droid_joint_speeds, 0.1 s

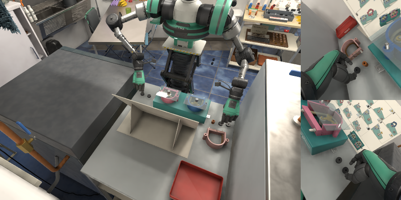R joints 60 62 -90 121 35 -46 49, 410 -138 49, -1 0 -100, 88 47 -1, 18, tips 15 24 125, 15 70 126, 7 43 74, -10 40 66, -21 39 59. L joints -8 41 9 108 37 -63 8, 446 391 51, 1 0 -100, -100 -2 -1, 17, tips 15 -24 124, 15 -69 126, 7 -43 74, -10 -40 66, -21 -39 60. Torso joints 366. Base. Camera 1126 275 834, -61 -30 -73, -42 91 -2

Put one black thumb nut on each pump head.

[-0.11, -0.07, -0.03, -0.14, -0.12, 0.10, 0.03, 0.82, 0.000, 0.000, 0.000, 0.000, 0.000, 0.000, 0.000, 0.000, 0.000, 0.000, 0.000, 0.000, 0.000, 0.000, 0.000, -0.01, -0.06, -0.07, -0.13, -0.06, 0.15, -0.05, 0.82, 0.000, 0.000, 0.000, 0.000, 0.000, 0.000, 0.000, 0.000, 0.000, 0.000, 0.000, 0.000, 0.000, 0.000, 0.000, 0.000, 0.000, 0.000, 0.00]
